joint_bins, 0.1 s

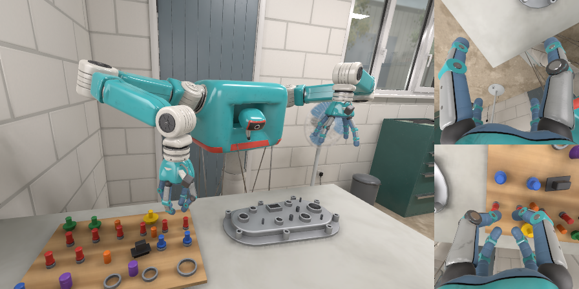R joints 59 94 -69 116 -87 74 -4, 372 -441 961, 0 -1 -100, -77 -64 1, 26, tips 0 -20 123, 20 0 123, 0 20 123, -20 0 123. L joints 89 46 -63 106 -81 99 -11, 412 122 1092, 0 0 -100, 0 -100 0, 126, tips 0 73 123, 73 0 123, 0 -73 123, -73 0 123. Torso joints 479. Base. Camera 812 -593 1253, -83 49 -27, 50 86 4

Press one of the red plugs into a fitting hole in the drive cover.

128 128 128 128 128 128 128 53 128 128 128 128 128 128 128 128 128 128 128 128 128 128 128 128 128 128 128 255 128 128 128 128 128 128 128 128 128 128 128 128 128 128 128 128
